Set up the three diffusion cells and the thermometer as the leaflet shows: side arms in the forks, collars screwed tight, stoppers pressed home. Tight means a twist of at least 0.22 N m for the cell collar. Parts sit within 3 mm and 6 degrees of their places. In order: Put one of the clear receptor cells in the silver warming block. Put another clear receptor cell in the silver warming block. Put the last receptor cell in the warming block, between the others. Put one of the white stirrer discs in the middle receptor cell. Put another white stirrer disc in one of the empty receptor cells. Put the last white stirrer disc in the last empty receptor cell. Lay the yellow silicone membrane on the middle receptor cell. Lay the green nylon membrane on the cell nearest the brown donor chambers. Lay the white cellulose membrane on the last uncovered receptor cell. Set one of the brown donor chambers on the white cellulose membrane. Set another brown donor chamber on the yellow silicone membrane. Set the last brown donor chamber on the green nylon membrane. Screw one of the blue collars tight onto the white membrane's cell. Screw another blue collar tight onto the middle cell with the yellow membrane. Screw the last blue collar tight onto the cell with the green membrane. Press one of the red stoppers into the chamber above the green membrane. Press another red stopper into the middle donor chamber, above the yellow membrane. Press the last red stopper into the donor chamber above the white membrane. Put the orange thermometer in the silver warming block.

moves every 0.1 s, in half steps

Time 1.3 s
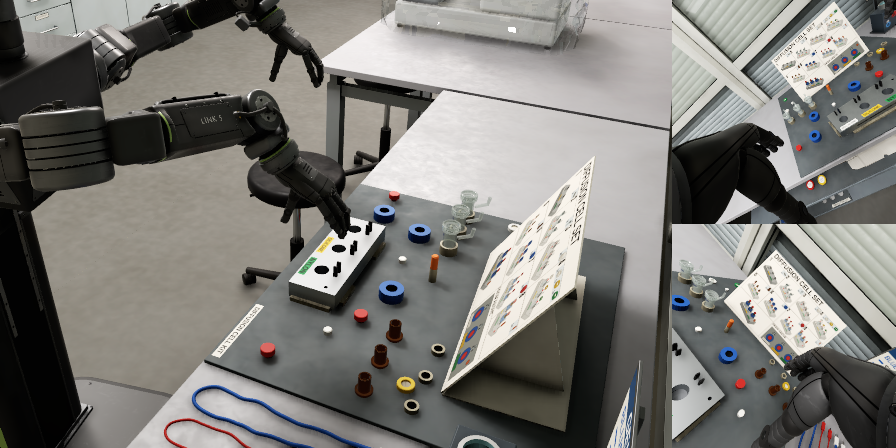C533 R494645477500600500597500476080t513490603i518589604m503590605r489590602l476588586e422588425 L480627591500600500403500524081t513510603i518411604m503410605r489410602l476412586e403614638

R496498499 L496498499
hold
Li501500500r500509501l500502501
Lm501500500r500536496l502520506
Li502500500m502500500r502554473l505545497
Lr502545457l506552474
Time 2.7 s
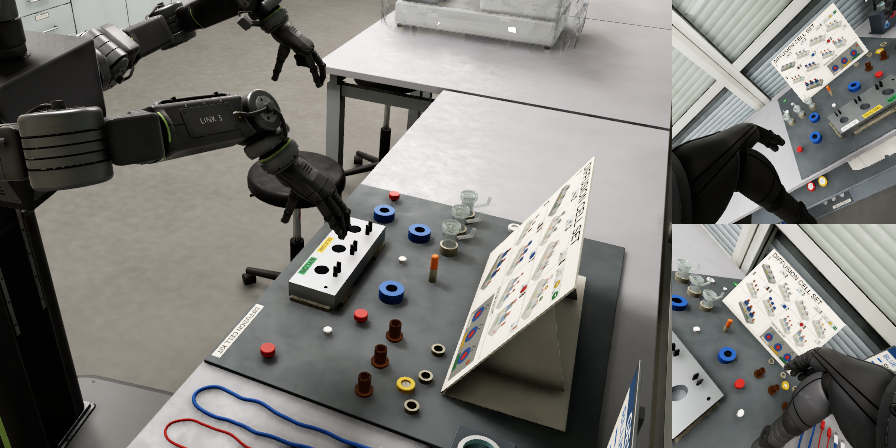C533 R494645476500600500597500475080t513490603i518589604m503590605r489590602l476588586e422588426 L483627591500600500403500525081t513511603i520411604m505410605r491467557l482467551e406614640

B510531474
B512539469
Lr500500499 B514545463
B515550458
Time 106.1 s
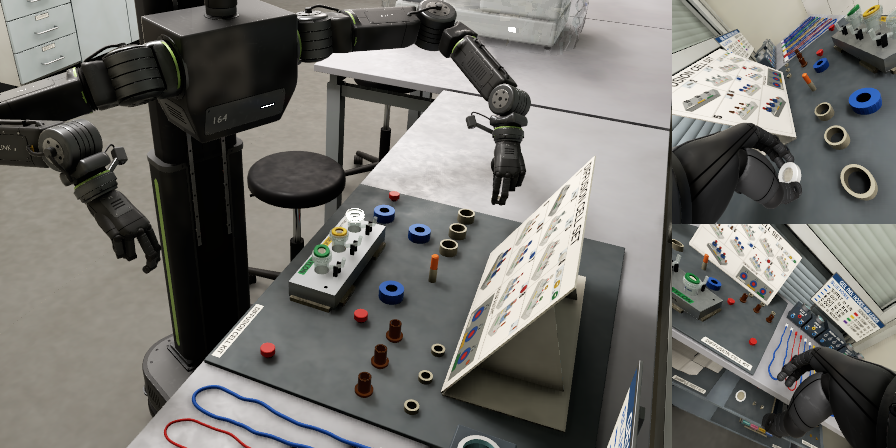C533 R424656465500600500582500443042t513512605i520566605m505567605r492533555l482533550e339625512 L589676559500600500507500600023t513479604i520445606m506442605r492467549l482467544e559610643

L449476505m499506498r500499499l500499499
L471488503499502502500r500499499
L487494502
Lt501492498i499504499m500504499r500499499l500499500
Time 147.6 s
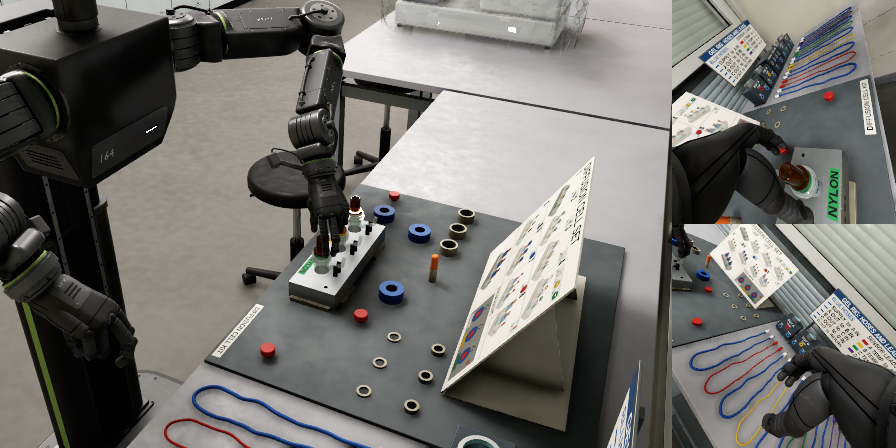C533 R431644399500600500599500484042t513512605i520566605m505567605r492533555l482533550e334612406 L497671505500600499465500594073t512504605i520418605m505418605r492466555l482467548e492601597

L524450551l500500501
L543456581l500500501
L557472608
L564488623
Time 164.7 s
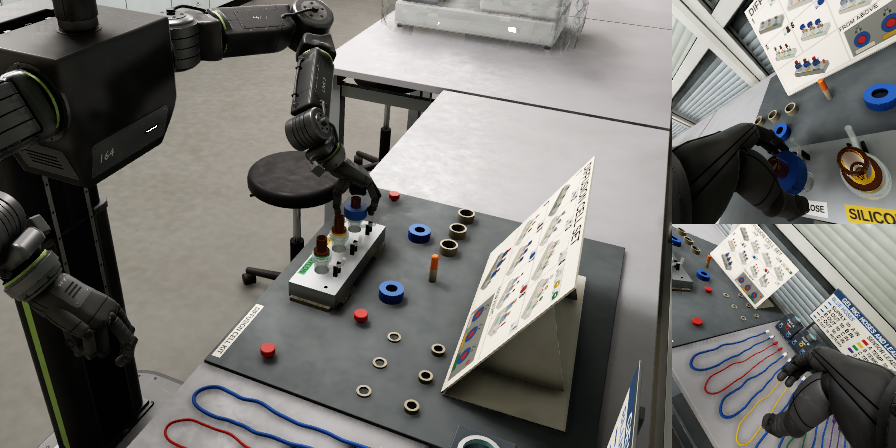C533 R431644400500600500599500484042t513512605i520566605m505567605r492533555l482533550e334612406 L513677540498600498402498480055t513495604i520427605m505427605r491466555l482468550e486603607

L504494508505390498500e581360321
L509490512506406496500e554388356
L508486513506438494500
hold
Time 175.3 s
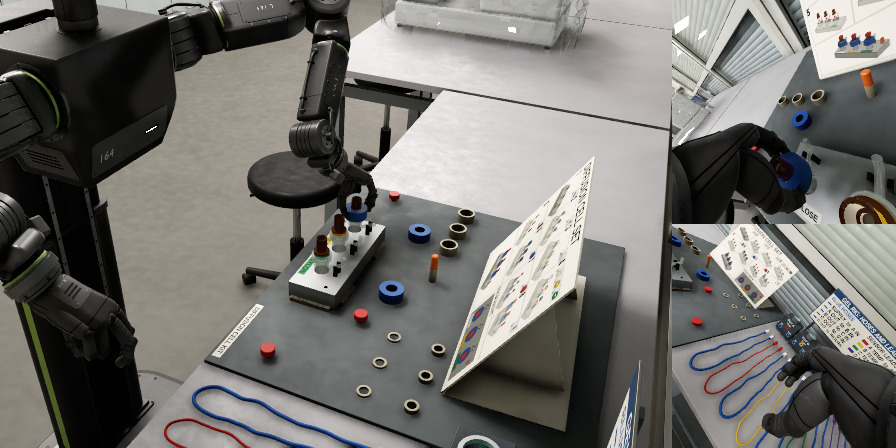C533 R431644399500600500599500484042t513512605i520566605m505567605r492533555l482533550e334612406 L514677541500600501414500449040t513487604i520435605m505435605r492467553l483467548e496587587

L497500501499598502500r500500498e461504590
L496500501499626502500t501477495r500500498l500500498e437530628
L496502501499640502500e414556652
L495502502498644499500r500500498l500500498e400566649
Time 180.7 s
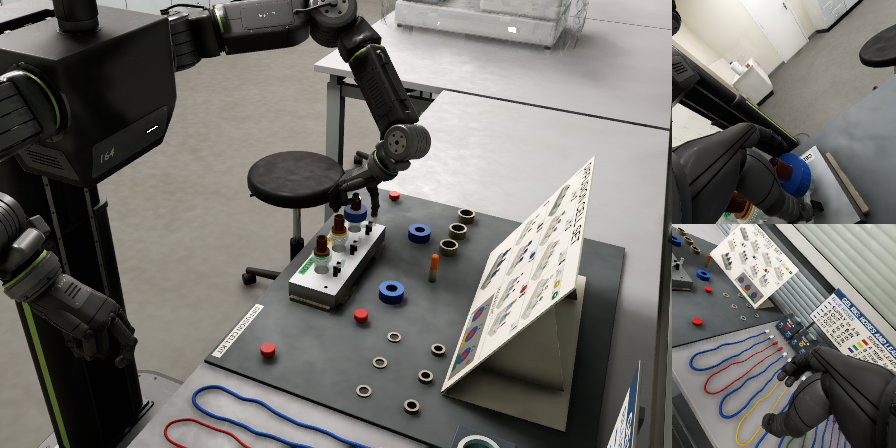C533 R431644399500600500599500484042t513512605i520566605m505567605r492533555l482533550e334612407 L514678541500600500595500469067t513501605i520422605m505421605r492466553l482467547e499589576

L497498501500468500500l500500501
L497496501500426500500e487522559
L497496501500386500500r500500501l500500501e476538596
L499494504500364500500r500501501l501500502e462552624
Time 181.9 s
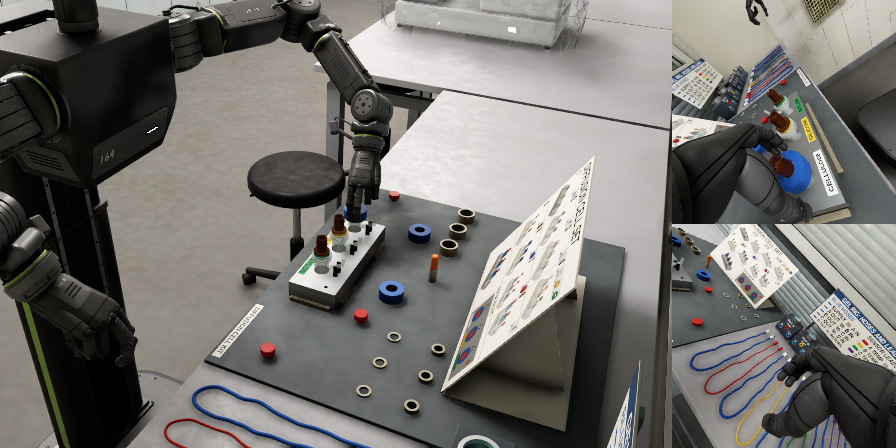C533 R431644400500600500599500484042t513512605i520566605m505567605r492533555l482533550e334613406 L514676542500600503507497600067t513500605i520422605m505421605r492467555l482467550e478599617

L549472507494454500500
L582480514498470499500
L607494521498474499500
L621506524500472500500
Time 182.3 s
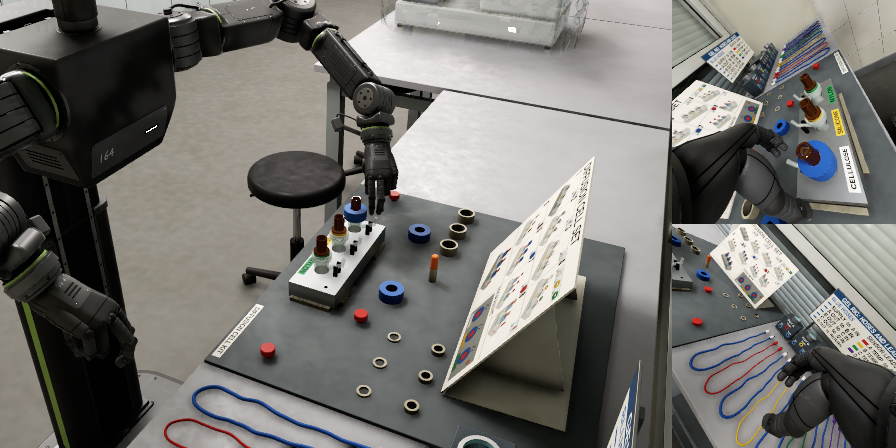C533 R431644399500600500599500484042t513512605i520566605m505567605r492533555l482533550e334613406 L524672544499600500485500599067t513500605i520422605m505421605r492467555l482467550e478600617

L623518525501470498500
L623530525501470498500
L605540521499474497500
L581550516499482497500
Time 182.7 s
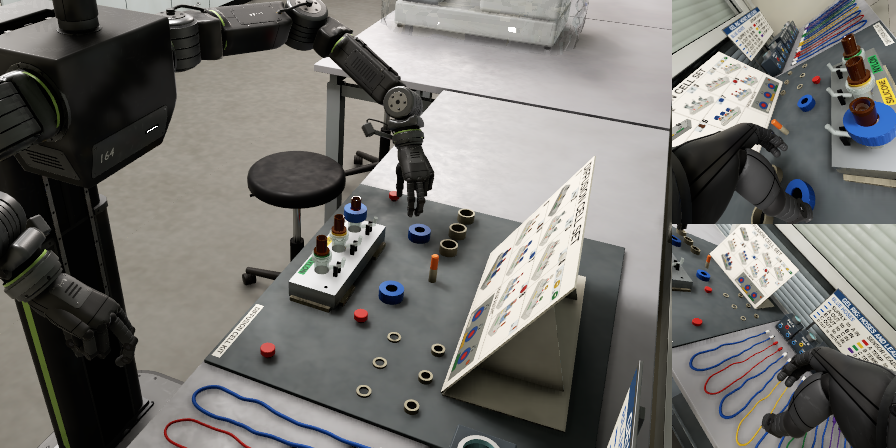C533 R431644400500600500599500484042t513512605i520566605m505567605r492533555l482533550e334613406 L543676547499600500470500595067t513500605i520422605m505421605r492467555l482467550e484602610

L552548510501488496500
L528540506501494496500
L511526504
hold
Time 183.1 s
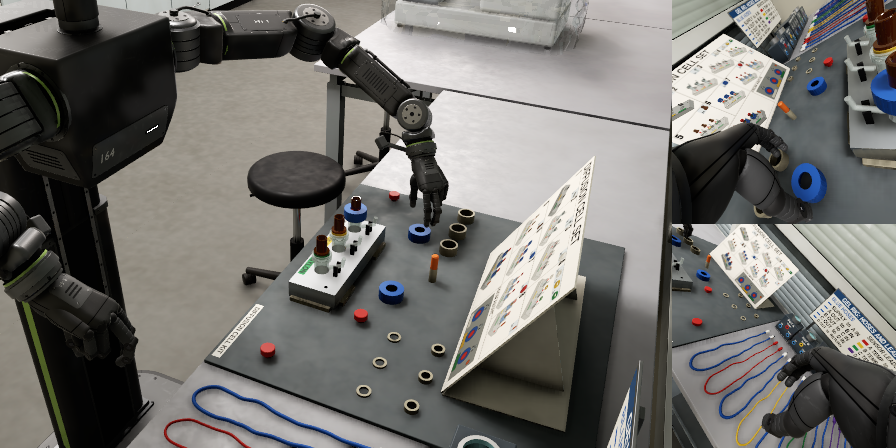C533 R431644400500600500599500484042t513512605i520566605m505567605r492533555l482533550e334613407 L549683548500600500465500594067t513500605i520422605m505421605r492467555l482467550e487606605

hold
hold
hold
L497514501t500497500i500504500m501504500
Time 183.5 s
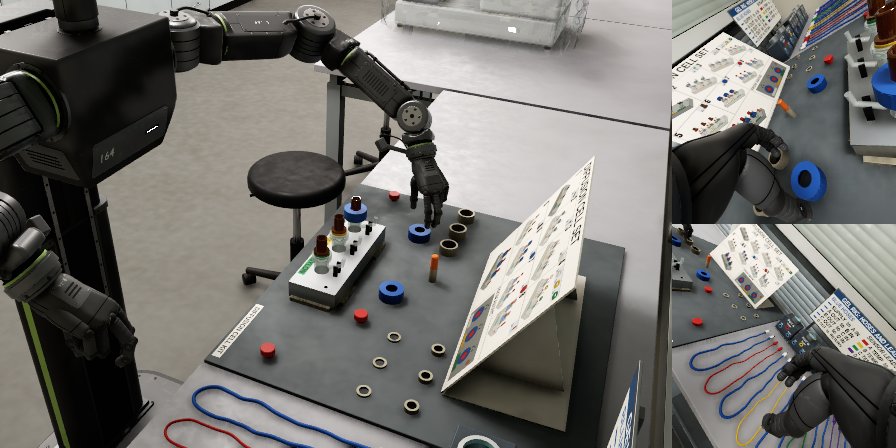C533 R431644400500600500599500484042t513512605i520566605m505567605r492533555l482533550e334613407 L550684548500600500465500594067t513500605i520422605m505421605r492467555l482467550e487606605

L496528501t500496500i500505500m501505500
L496544501t500496500e511518483
L496550501t500499500i500501500m500501500
L497546501t500493500i500504500m500503499r500500499l500500499
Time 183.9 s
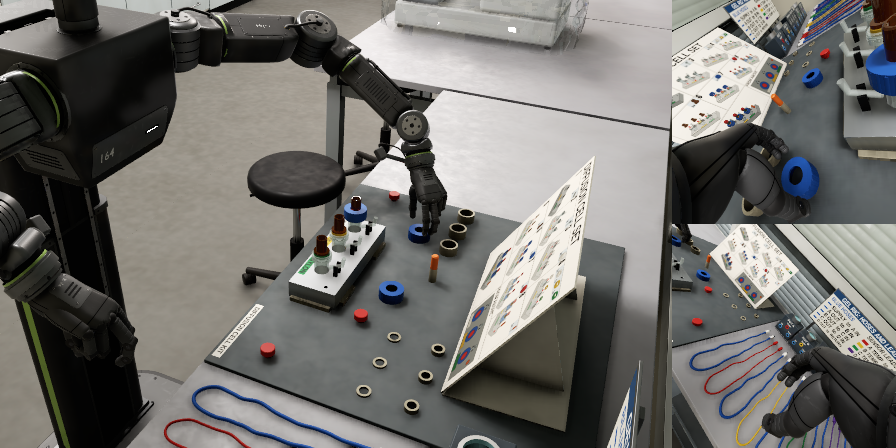C533 R431644400500600500599500484042t513512605i520566605m505567605r492533555l482533550e334613406 L549690548500600500465500594058t513497605i520426605m506426605r492467555l482467550e488609603

L497538501t500498500i500501500m500501500r500499500l500501500
L497524501t500494500i500503500m500504500
Lt500501500i500499500m500499500r500500501l500500501
L499504502m500499500
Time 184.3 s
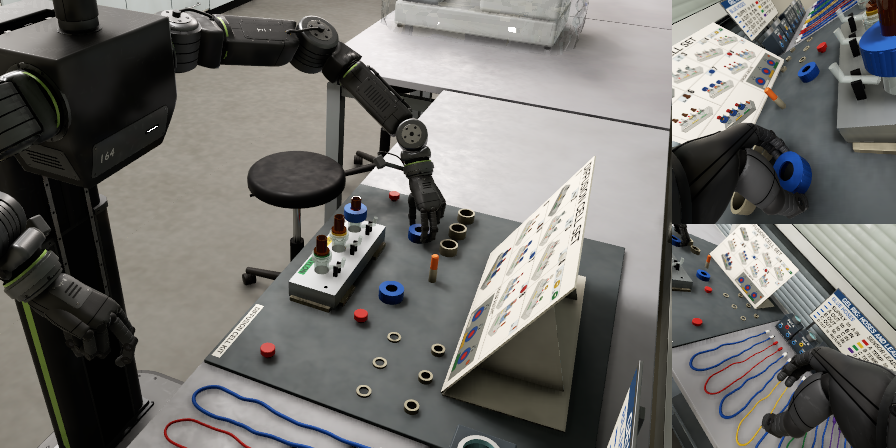C533 R431644400500600500599500484042t513512605i520566605m505567605r492533555l482533550e334613407 L549694548500600500465500594052t513493605i520428605m506428605r492466556l482467550e488611602

hold
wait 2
Lt500496500i500505500m500505500
hold
Lt500496500i500505500m500505500
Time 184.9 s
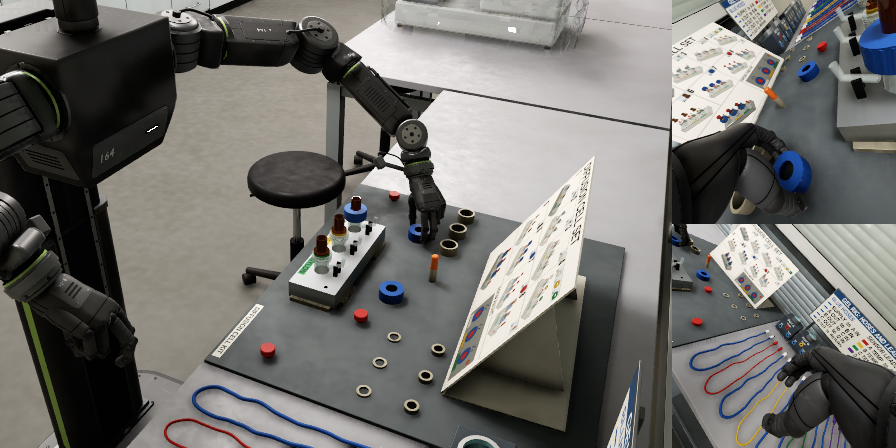C533 R431644400500600500599500484042t513512605i520566605m505567605r492533555l482533550e334613407 L549694548500600500465500594048t513491605i520431605m506431605r492466556l482467550e488611602

Lt500496500i500505500m500505500
Lt500496500i500505500m500505500
Lt500501500i500505500m500505500
Lt500497500i500501500m500501500
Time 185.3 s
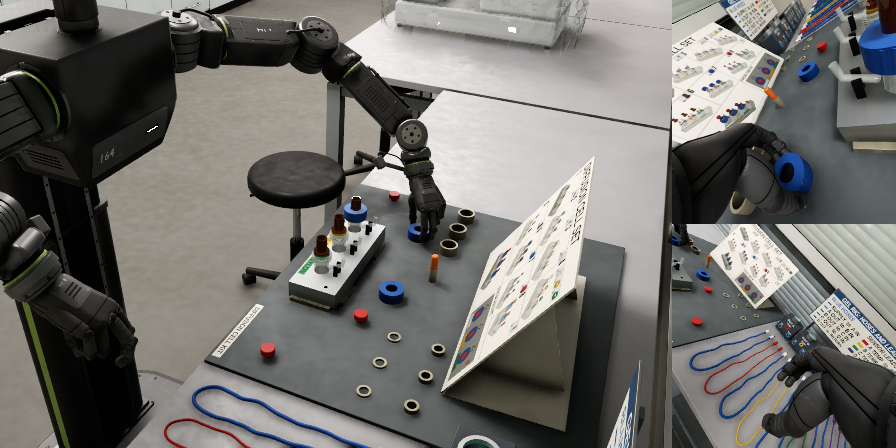C533 R431644400500600500599500484042t513512605i520566605m505567605r492533555l482533550e334613407 L549694548500600500465500594044t513491605i520435606m506435605r492466556l482467550e488611602

Lt500488499i500504500m500504499r500500498l500500498
Lt501478497i499507499m499507498
Lt501477495i499510498m499509497r500500497l501500498
L496484499500498500500t502477495i499512498m499512497l501500498
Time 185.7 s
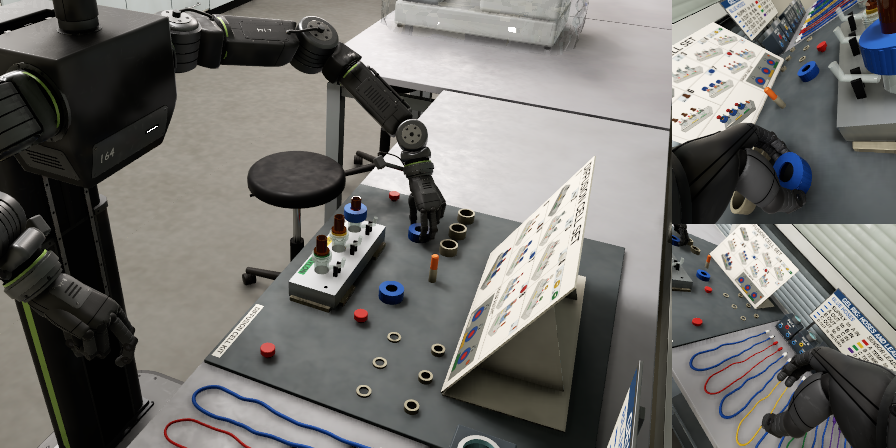C533 R431644400500600500599500484042t513512605i520566605m505567605r492533555l482533550e334613407 L549694548500600500465500594041t513487605i520435605m505434605r492466554l482467548e488611602

L492460497500494500500i499513498m500512497r500500498
L484434492500484500500r500500498l500500498
L471414485502472501500r500500498l500500498
L457412478502460501500
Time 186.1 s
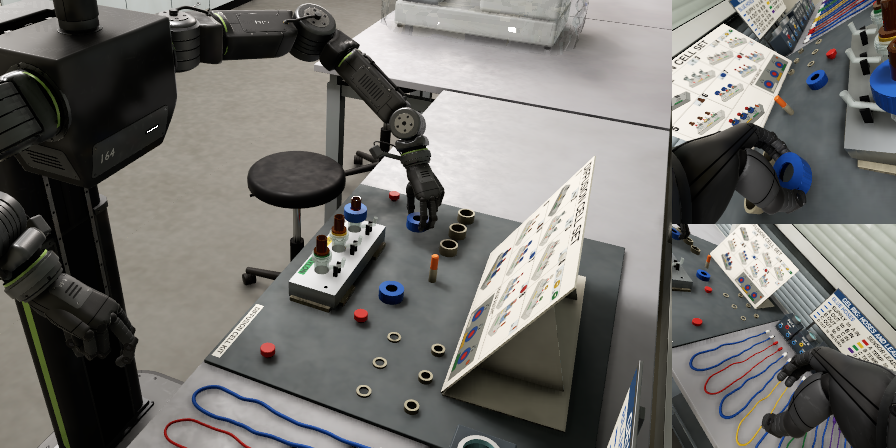C533 R431644400500600500599500484042t513512605i520566605m505567605r492533555l482533550e334613407 L547685547500600501457499590040t513488605i520435606m505435605r492467551l482467546e487606606

L445416470500454500500r500500498l500500498e472436543
L438428465497450501500e468458542
L435438462497448501500e469484540
L436444460498448499500r500499498l500499499
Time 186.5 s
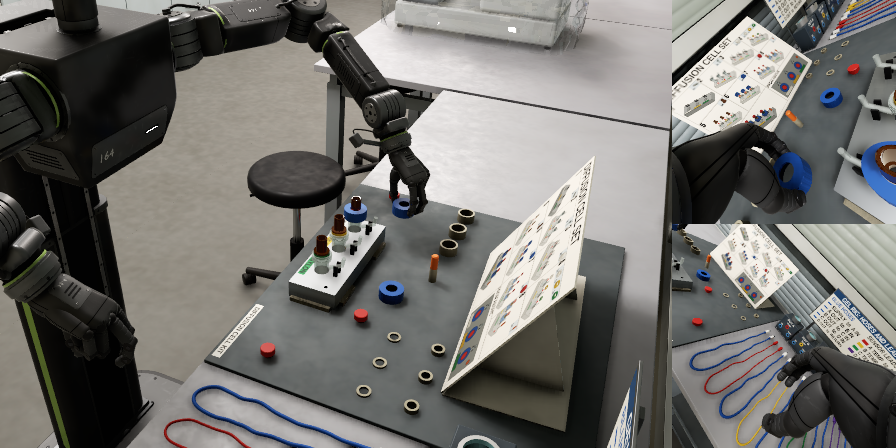C533 R431644400500600500599500484042t513512605i520566605m505567605r492533555l482533550e334613406 L538674542499600501436499577040t513488605i520435606m505435605r492467550l482467544e483598612

L436450460498446499500
L436456460499446497500
L434460459499446497500
L432462459499446497500r499499499l500499499
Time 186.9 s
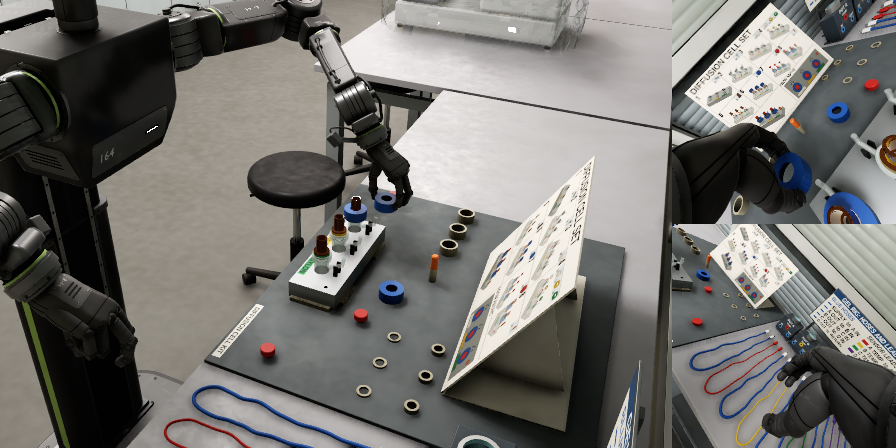C533 R431644400500600500599500484042t513512605i520566605m505567605r492533555l482533550e334613406 L528668536499600501417499556040t513488605i520435606m505435605r492466548l482466544e480598614

L429464455499448497500
L423468455498448499500
L416472451498448499500e542486447
L412478449498452499500
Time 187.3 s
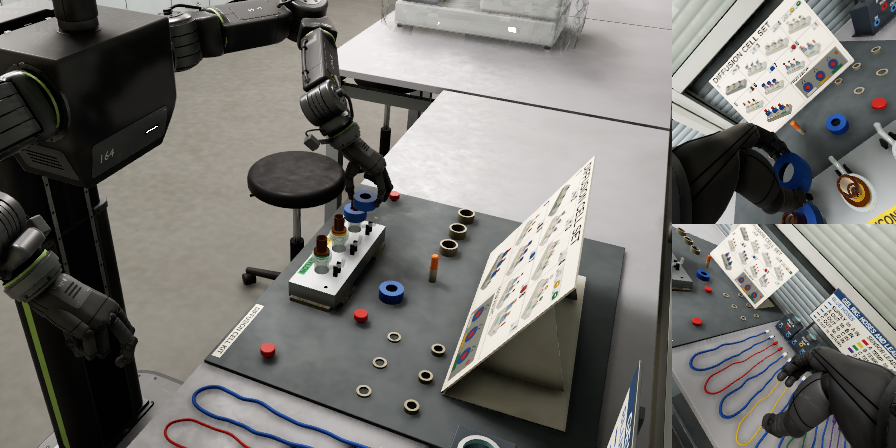C533 R431644400500600500599500484042t513512605i520566605m505567605r492533555l482533550e334613406 L516663529500600500405500531040t513488605i520435606m505435605r491465547l482465543e484598610

L414488450500462500500
L428496459500458500500e555468407
L451502472501438503500e559408370
L475500487501414503500e550364335
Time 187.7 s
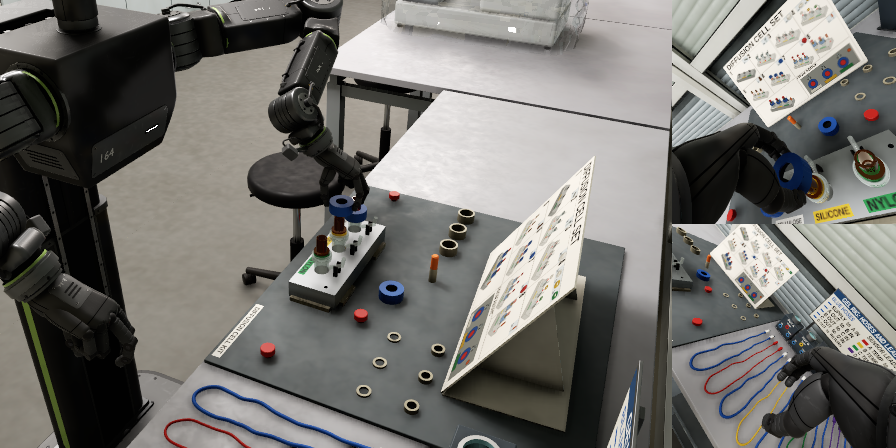C533 R431644400500600500599500484042t513512605i520566605m505567605r492533555l482533550e334613406 L505663522499600499400499507040t513488605i520435606m505435605r491465547l482465543e492593597

L494498500503398499500e532352320
L504496508503388497500e513372328
L505494510503386497500e498404346
L504496508503402497500e493436378
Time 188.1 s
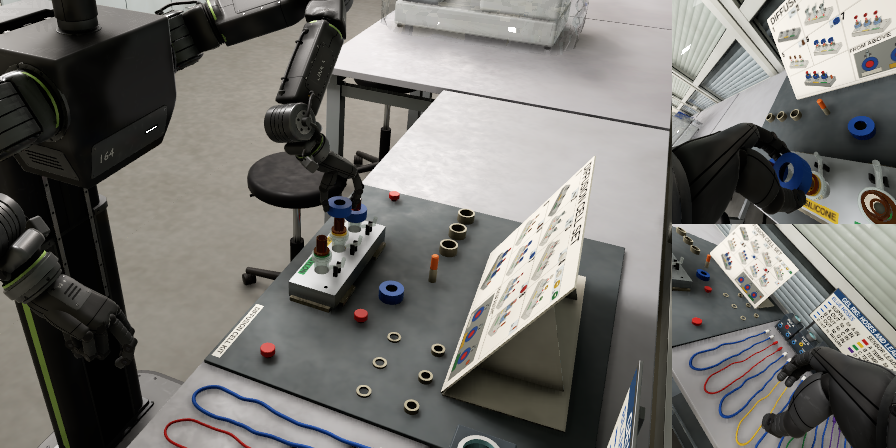C533 R431644399500600500599500484042t513512605i520566605m505567605r492533555l482533550e334613406 L505663523499600499412499453040t513488605i520435606m505435605r491465547l482465543e496574572

L501504504503434499500e492462414
L501508503
hold
hold
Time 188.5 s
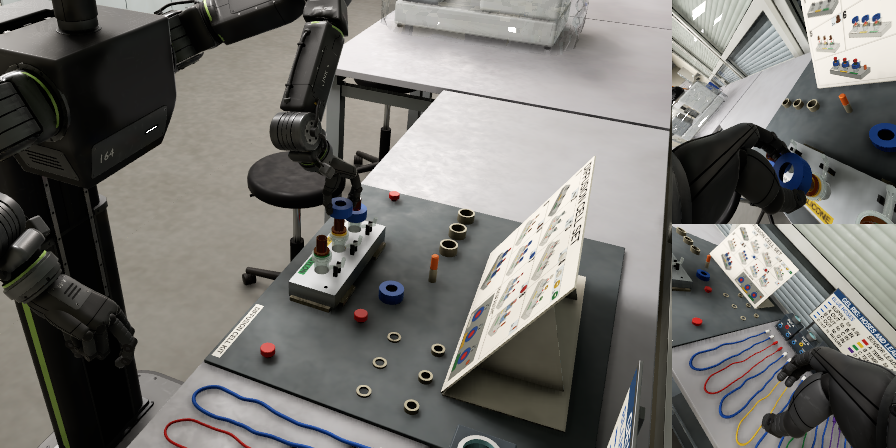C533 R431644399500600500599500484042t513512605i520566605m505567605r492533555l482533550e334613407 L506664523500600500424500435040t513488605i520435606m505435605r491465547l482465543e495569562

L499502504
hold
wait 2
Le498494495
L497504503e496490488
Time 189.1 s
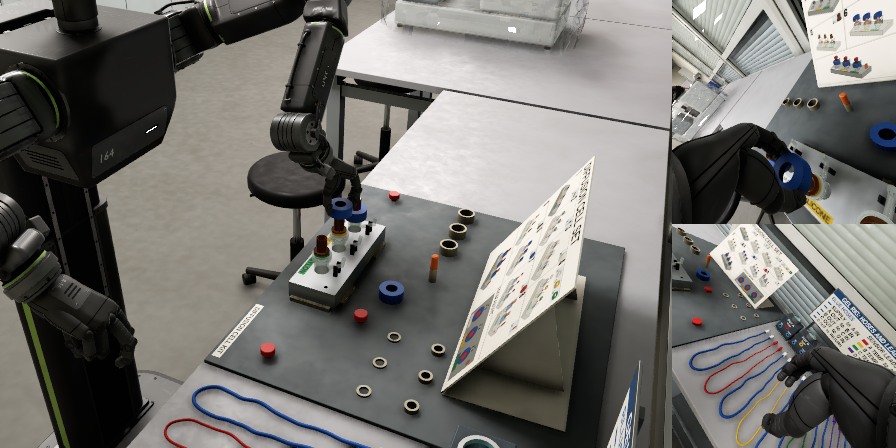C533 R431644399500600500599500484042t513512605i520566605m505567605r492533555l482533550e334613407 L506664523500600500424500435040t513488605i520435606m505435605r491465547l482465543e495569561

L496506505e495490483
L496512505e498494482
L499514504e500498483
L499514502e500502483
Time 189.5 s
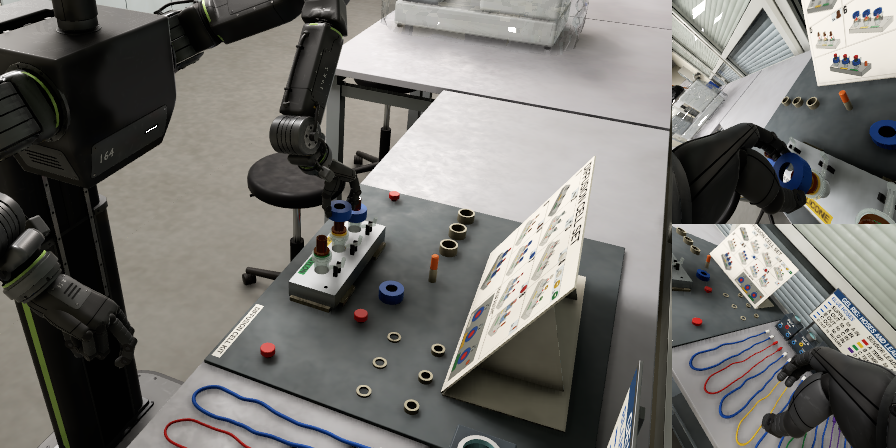C533 R431644399500600500599500484042t513512605i520566605m505567605r492533555l482533550e334613407 L505666523500600500424500435040t513488605i520435606m505435605r491465547l482465543e495568559

L499514502e501504485
L499516504e502506488
L499516504
L499516504
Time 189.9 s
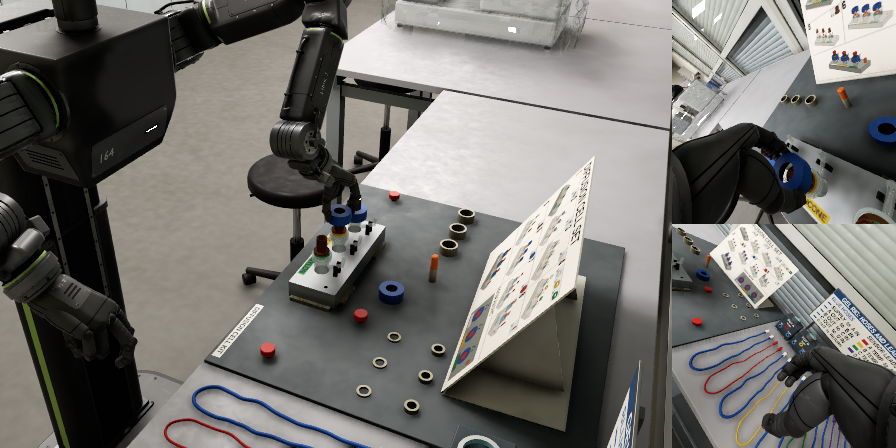C533 R431644399500600500599500484042t513512605i520566605m505567605r492533555l482533550e334613407 L505668523500600500424500435040t513488605i520435606m505435605r491465547l482465543e495569557

L499516502
L499516502
L499516502
L499516504
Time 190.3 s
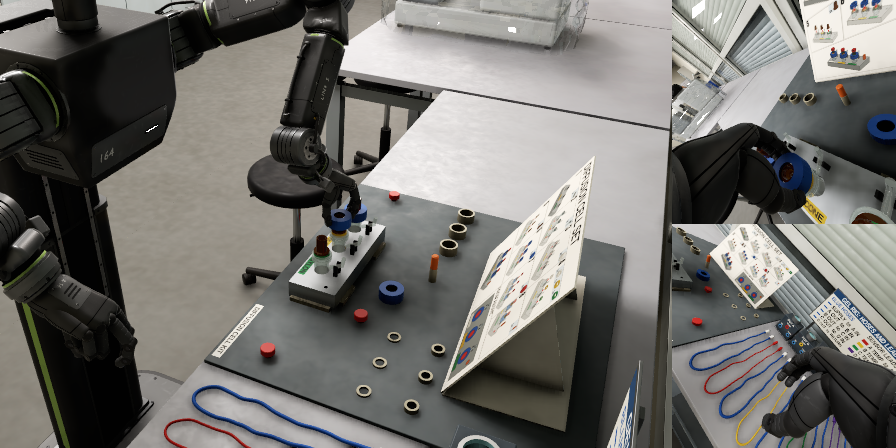C533 R431644399500600500599500484042t513512605i520566605m505567605r492533555l482533550e334613407 L505671523500600500424500435040t513488605i520435606m505435605r491465547l482465543e496571556

L499514504
L499514504
L499516502
L499516502
